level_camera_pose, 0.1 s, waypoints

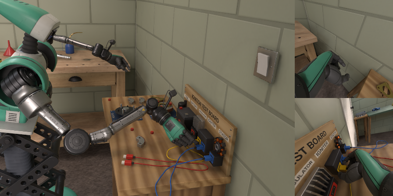R 207 546 962, 79 60 10, 12 0 -99, 16, tips 15 25 125, 15 69 125, 7 43 73, -10 40 65, -21 39 59. L -112 456 1671, 67 71 -22, -31 0 -95, 15, tips 14 -26 124, 15 -68 125, 7 -43 74, -10 -41 66, -22 -39 60. Base. Camera 598, 1 36 93, 100 -3 0
R552636490579560510512500401016t500500500i500500500m500500500r500500500l500500500 L472614668567571478469500405015t500500500i500500500m500500500r500500500l500500500 B500500500

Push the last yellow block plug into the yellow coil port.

Rl501500499 L472614668567571479470500405015t499500500
